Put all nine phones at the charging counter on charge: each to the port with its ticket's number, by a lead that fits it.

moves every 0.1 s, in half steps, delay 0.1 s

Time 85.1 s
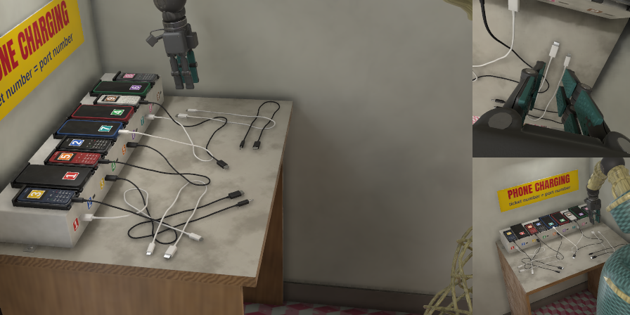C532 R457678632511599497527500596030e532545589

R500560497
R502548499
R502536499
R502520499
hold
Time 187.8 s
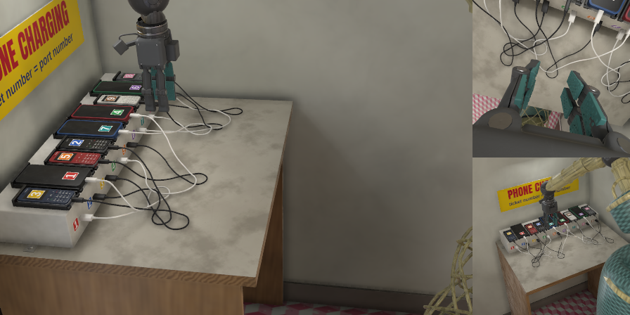C532 R450646548500600500518500598046e547523578

done
